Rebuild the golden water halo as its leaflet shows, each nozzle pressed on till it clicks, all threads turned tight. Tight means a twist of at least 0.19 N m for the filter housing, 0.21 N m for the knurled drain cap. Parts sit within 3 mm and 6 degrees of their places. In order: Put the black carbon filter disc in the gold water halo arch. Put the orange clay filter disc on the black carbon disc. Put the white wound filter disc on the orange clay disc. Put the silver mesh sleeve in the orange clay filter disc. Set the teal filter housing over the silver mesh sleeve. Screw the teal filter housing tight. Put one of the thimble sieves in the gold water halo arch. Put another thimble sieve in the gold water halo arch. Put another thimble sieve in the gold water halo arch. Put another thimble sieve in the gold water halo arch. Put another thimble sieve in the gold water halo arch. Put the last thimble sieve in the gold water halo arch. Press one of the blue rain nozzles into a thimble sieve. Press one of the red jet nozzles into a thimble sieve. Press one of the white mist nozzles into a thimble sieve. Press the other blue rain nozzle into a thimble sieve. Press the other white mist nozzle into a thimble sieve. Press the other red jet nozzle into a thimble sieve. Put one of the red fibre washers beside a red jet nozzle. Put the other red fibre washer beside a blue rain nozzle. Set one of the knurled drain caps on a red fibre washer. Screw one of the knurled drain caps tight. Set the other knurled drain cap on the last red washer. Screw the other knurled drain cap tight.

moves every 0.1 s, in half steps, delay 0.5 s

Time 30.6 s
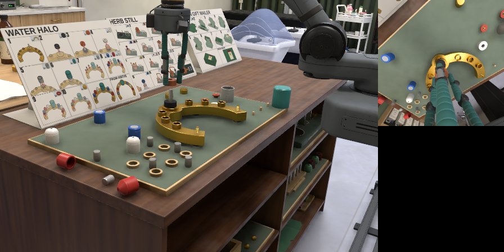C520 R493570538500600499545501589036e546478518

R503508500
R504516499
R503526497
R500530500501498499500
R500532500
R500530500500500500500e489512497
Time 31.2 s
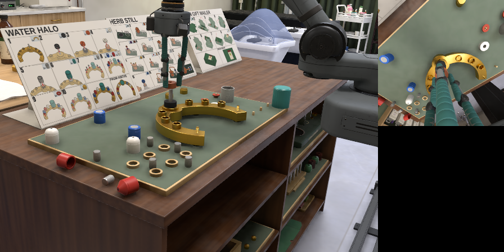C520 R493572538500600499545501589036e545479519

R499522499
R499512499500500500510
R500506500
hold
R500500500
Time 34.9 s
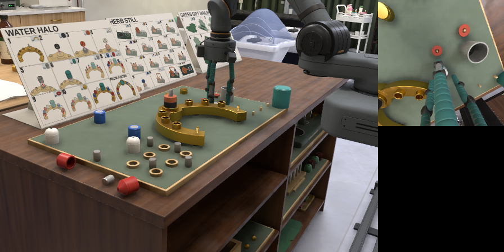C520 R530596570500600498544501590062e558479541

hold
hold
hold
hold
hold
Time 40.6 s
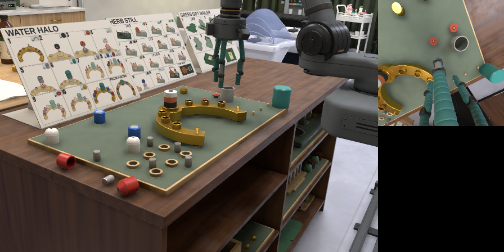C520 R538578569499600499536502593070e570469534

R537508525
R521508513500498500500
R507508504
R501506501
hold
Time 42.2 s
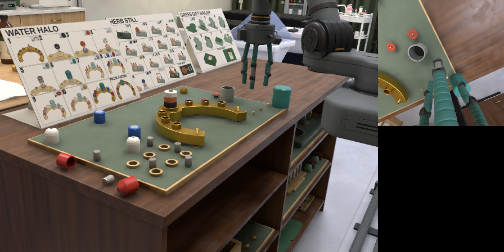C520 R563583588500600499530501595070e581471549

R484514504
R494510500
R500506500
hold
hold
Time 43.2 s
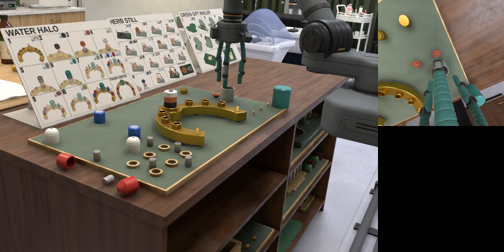C520 R540583592500600498530501595070e569477553

R501518501
hold
hold
R500500500500500500471
hold
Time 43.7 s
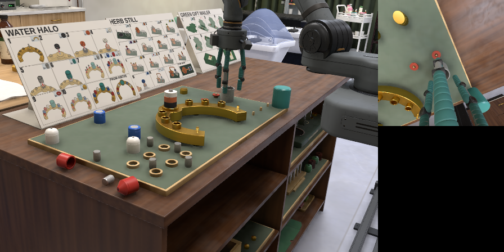C520 R541589592500600498530502595070e568479555

hold
hold
hold
hold
hold
hold
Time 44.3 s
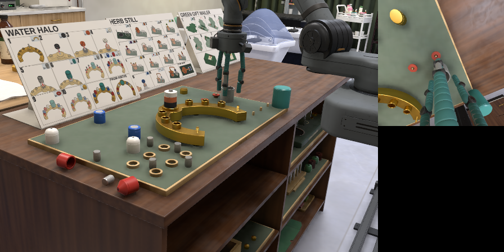C520 R541591592500600499530501595062e567480556

R500482500
R497464494
R479456475
R459458454
R442462436
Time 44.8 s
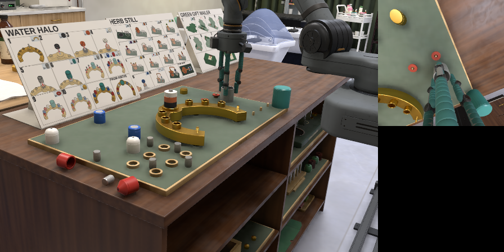C520 R541591592500600499530501595044e567480556

R436466429
R434466425
R434468425
R434468425e470498445
R434468425
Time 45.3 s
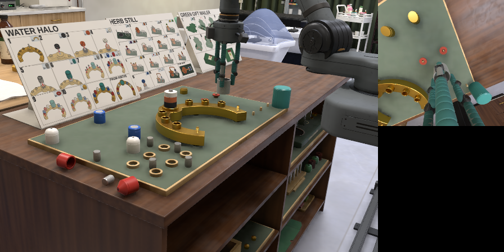C520 R535582586500600499530501595044e567476549

R434468425
R434468425
R434468427
R434468427
R440472430
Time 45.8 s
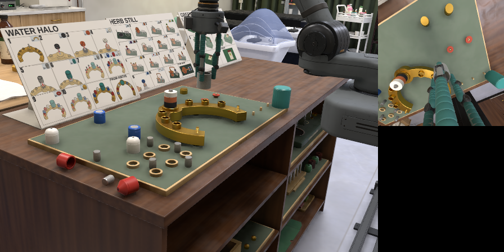C520 R517572565500600499530501595044e560474534

R449478441
R467498465
R488520487
R497522500
R500514500
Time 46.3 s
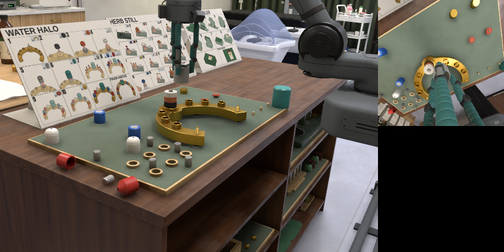C520 R501564546501600499530501595044e552475522

R501510499
R500508500
hold
R500502500
hold
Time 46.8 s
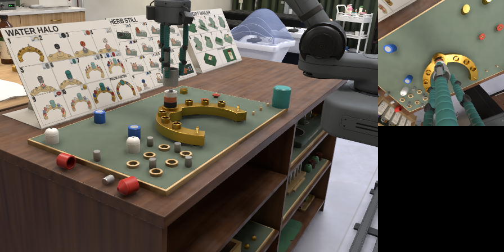C520 R493565538501600499530501595044e547477518

hold
R501510501
R501520501
R500526500
R500530500
R500534500
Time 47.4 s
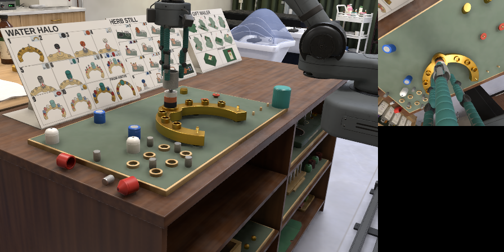C520 R493566538500600499530501595044e547478518

R500534500
R500532500
R500528500
R500522500
R500516500
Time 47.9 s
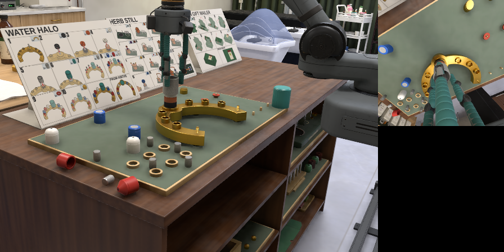C520 R493571538501600499530501595044e545479519

hold
hold
R500500500500500500510
hold
hold
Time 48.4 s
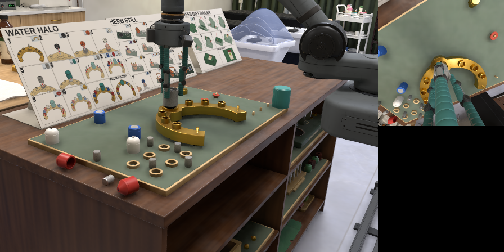C520 R493580538501600499530501595044e543481519

hold
R500498500
R500482500
R501464501500500500528
R510454505
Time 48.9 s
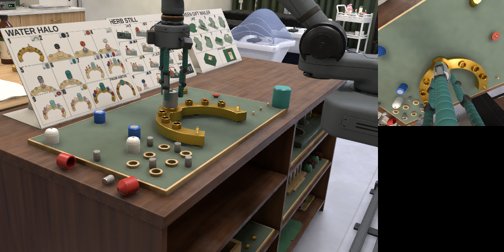C520 R493581538500600499530501595049e543481519

R525456512
R556474527
R582496541
R598506548
R600506548
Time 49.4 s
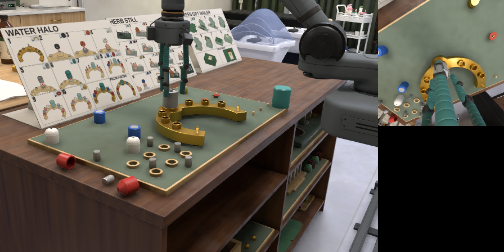C520 R493577538500600499530501595055e544480519

R599506547
R599506547
R599506547
R599506547
R599506547e543490514
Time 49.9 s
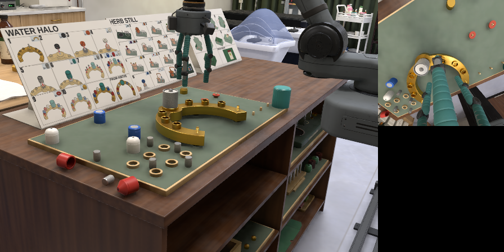C520 R510572546500600499530501595083e557472522

R600506548
R599506547
R599506550
R599506550
R599506547
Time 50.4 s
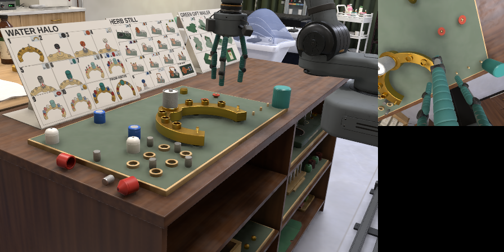C520 R537573559499600499530502595083e574466526

R595506545
R589506542
R570508533
R547512524500500497500
R524512511
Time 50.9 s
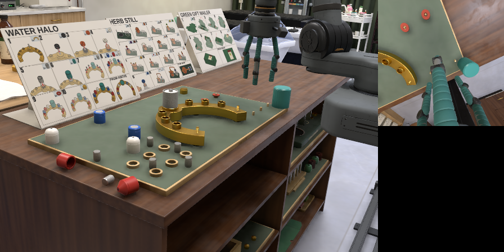C520 R565575572499600498530502595083e586464532

R507510504
R501506501
R500502500
hold
hold
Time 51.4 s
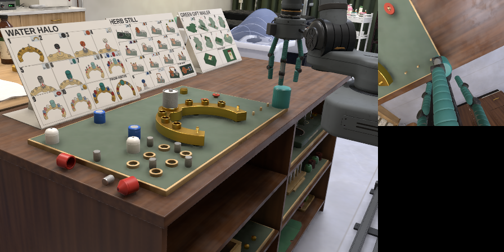C520 R585577582499600498530502595083e596464540

R497516500
R494532500
R496538498
R499538499
R500534500
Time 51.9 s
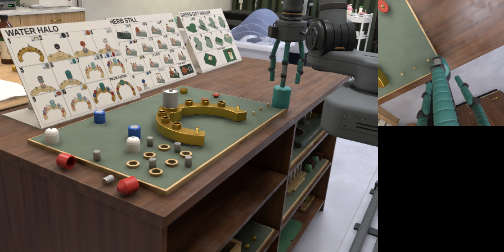C520 R587579583500600498530502595083e596464542

R500526500501500501500
R500514500
hold
hold
R500500500500500500470
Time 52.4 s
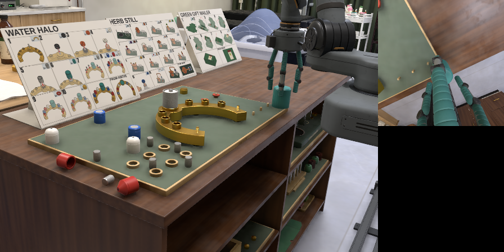C520 R586588583500600498530502595083e594467547

hold
hold
hold
hold
hold
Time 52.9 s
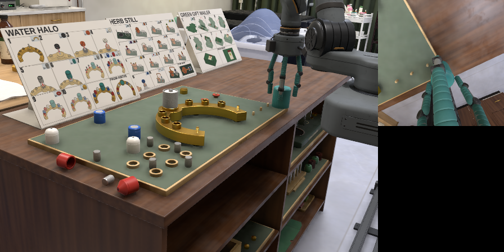C520 R586590583500600499530501595083e593468550

hold
hold
hold
hold
R500482500
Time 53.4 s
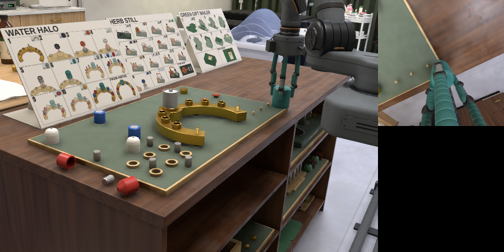C520 R586590583500600499530501595057e593468550

R494462497
R466458485500490500500
R436464470500480500500
R413470458500476500500
R405474455500474500500
R404476453499472501500
R404476453499472501500
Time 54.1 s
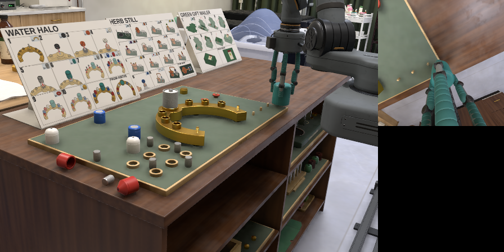C520 R586587583500600499530501595057e594466547

R402476452499472501500
R402476452499470501500
R402476455500470503500
R404478456500472503500
R404478453499472501500
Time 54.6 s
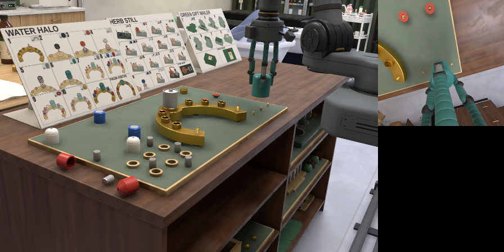C520 R564578572501600499508501600057e585465534

R404476453499472501500
R404476453500472503500
R404476453500472503500
R404476453500472503500
R404476456500472503500
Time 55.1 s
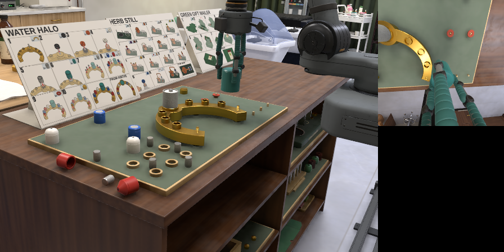C520 R537571559501600499480501598057e574466527

R408478458500474503500
R420482462500476503500
R448502477500484503500
R476522489
R493524498
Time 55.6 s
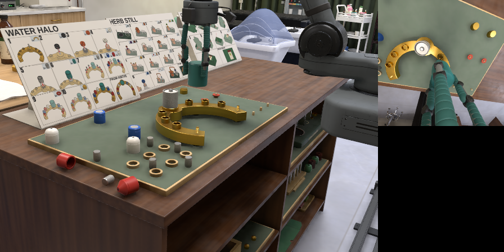C520 R510564546501600499454501589057e560470523

R500514500
R501506501
hold
hold
R504506502500498497500
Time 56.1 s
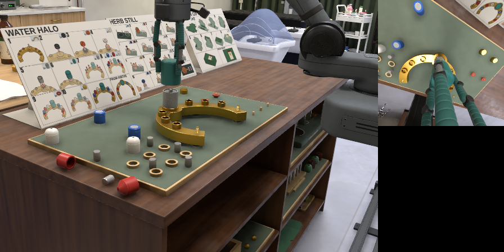C520 R493563538501600499440501580057e548477521

R504516502
R503528500
R501534501
R500536500
R500536500
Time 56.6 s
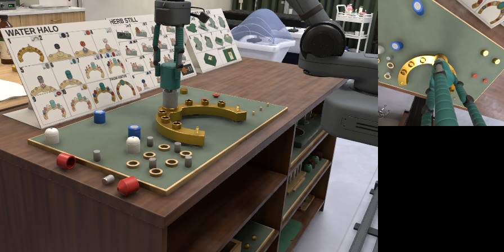C520 R493565538500600499440501580057e548477521

R500536500
R500534500
R500526500
R500516500
hold
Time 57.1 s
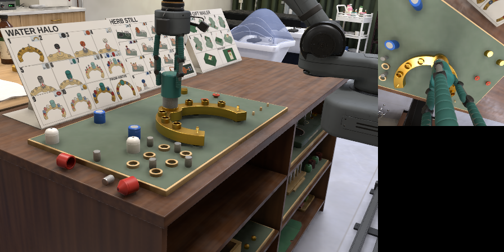C520 R494572538501600499439502579057e546479522

hold
R500504500500544500500
R500504500500586500500
R500504500500600500500
R500504500500602500500e496504484
